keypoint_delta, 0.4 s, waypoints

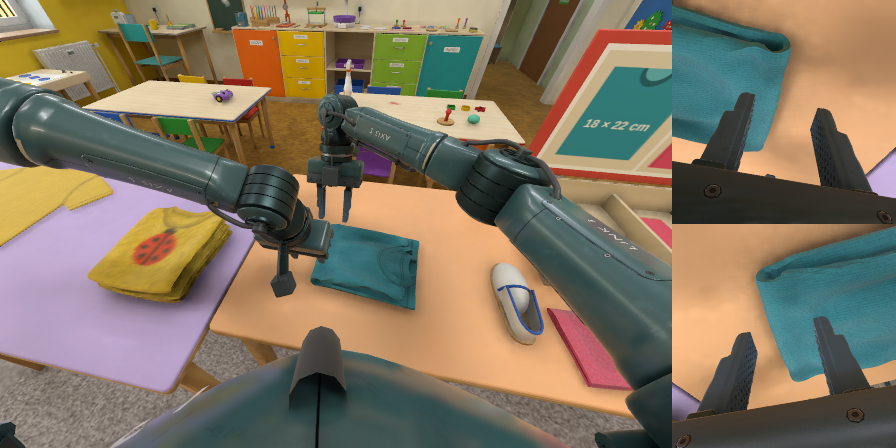R -5 372 402, -5 94 -34, 97 -4 -24, 44. L -53 372 289, 12 93 34, -97 4 24, 44. Base. Head -3 45. Camera 445, 0 71 71, 100 0 0

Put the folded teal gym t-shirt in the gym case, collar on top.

R524474475505510549480503499 L473480525515500501490512452 B500500500 E501500
